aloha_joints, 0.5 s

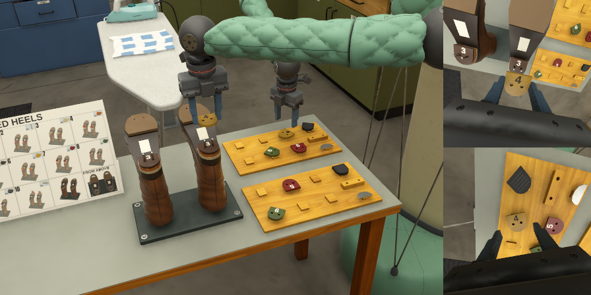R joints 41 65 -88 126 -134 71 65, 445 -296 80, 0 0 -100, -8 100 0, 66. L joints 79 9 -88 72 -101 87 -47, 872 -140 336, 0 0 -100, -94 34 0, 49. Torso joints 884. Base. Camera 1377 656 886, -46 -68 -57, -80 60 -7
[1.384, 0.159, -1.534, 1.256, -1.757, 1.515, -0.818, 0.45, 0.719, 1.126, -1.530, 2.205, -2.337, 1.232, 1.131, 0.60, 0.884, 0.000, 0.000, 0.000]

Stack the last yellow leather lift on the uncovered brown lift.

[1.364, 0.144, -1.547, 1.239, -1.771, 1.493, -0.817, 0.35, 0.702, 1.113, -1.534, 2.176, -2.353, 1.212, 1.126, 0.60, 0.884, 0.000, 0.000, 0.000]
